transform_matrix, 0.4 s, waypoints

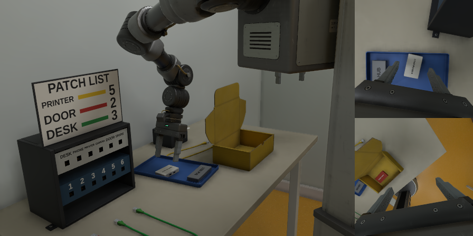R 458 -305 290, 0 0 -100, 0 -100 0, 110. L 467 236 73, -14 28 -95, 91 42 -1, 74. Base. Camera -513 625 501, 88 -39 -27, -42 -91 -4
right matrix: 1.000 0.000 0.000 0.458 0.000 -1.000 0.000 -0.305 0.000 0.000 -1.000 0.290; gripper: 0.110
left matrix: -0.401 0.906 -0.136 0.467 0.863 0.423 0.277 0.236 0.308 -0.006 -0.951 0.073; gripper: 0.074
base: 0.000 0.000 0.000

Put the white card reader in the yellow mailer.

left matrix: -0.402 0.907 -0.130 0.467 0.863 0.422 0.276 0.236 0.305 -0.002 -0.952 0.069
